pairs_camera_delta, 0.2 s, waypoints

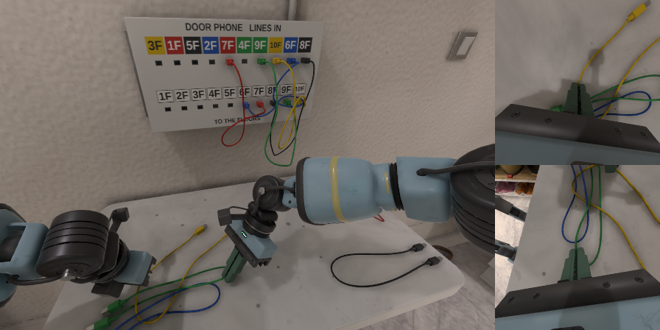R -40 242 457, -47 87 14, -58 -42 70, 3. L -229 246 443, 4 66 75, 99 5 -9, 3. Base. Head 2 31. Camera 1207, 0 -86 -51

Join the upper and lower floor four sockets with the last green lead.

R: position x=+4 y=-3 z=+1 rotation rx=-3.0 ry=+1.1 rz=+5.9 grip=-3 | L: position x=-2 y=-6 z=-4 rotation rx=-4.0 ry=-0.7 rz=+0.2 grip=-3 | base forward=+0 left=+0 turn_left=+0.0
